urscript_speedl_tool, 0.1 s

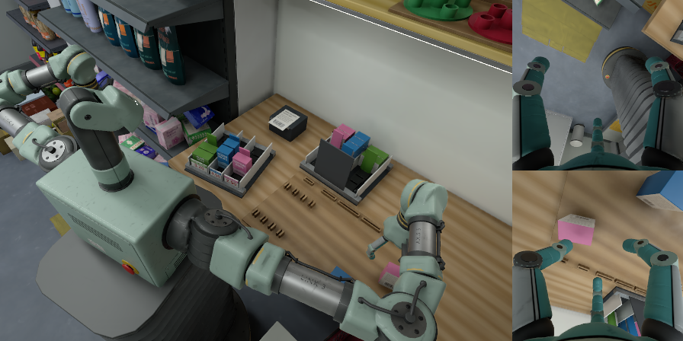R 366 797 408, 1 100 0, -69 0 73, 82, tips 0 -49 146, 43 25 147, -42 24 146. L -504 724 831, 0 100 0, 97 0 22, 142, tips 0 82 147, 71 -41 147, -71 -41 147. Base. Camera 929, 0 75 66, 100 -1 0

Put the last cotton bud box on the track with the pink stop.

speedl(in_tool([-0.038, -0.080, 0.052, -0.01, 0.00, 0.35]), a=5) # right
rq_move(107) # right
set_thumb([0.000, 0.000, 0.000]) # right
set_index([0.000, 0.000, 0.000]) # right
set_middle([0.000, 0.000, 0.000]) # right
speedl(in_tool([0.000, 0.000, 0.000, 0.00, 0.00, 0.00]), a=5) # left
rq_move(0) # left
set_thumb([0.000, 0.000, 0.000]) # left
set_index([0.000, 0.000, 0.000]) # left
set_middle([0.000, 0.000, 0.000]) # left
set_base([0.000, 0.000, 0.00])
